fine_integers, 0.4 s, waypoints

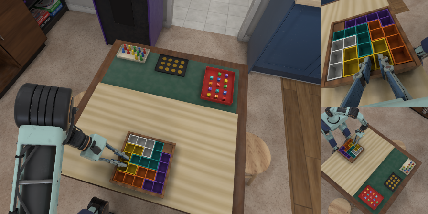R 370 20 63, 7 -72 -69, -99 -11 1, 22. Base. Camera 246 -202 896, 47 17 -87, 36 -93 1
36990,2036,6257,18546,-16578,7836,2197,0,0,0

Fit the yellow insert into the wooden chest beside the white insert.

36890,2672,10691,18518,-16556,7874,2200,4,-11,0
